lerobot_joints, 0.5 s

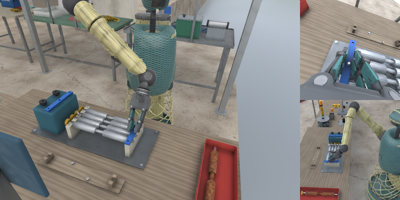R joints 140 19 43 115 -100 -58 -70, 771 -70 110, 64 -21 -74, -31 -95 0, 21. Torso joints 453. Base. Camera 1387 -12 703, -81 1 -58, -1 100 4
{"j1.pos": 140.2, "j2.pos": 18.6, "j3.pos": 42.7, "j4.pos": 115.1, "j5.pos": -100.1, "j6.pos": -58.4, "j7.pos": -70.0, "grip.pos": 19, "t1.pos": 453.2, "forward.pos": 0.0, "left.pos": 0.0, "turn_left.pos": 0.0}

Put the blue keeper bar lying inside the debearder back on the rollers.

{"j1.pos": 140.1, "j2.pos": 18.7, "j3.pos": 42.6, "j4.pos": 115.1, "j5.pos": -100.1, "j6.pos": -58.4, "j7.pos": -70.0, "grip.pos": 30, "t1.pos": 453.2, "forward.pos": 0.0, "left.pos": 0.0, "turn_left.pos": 0.0}
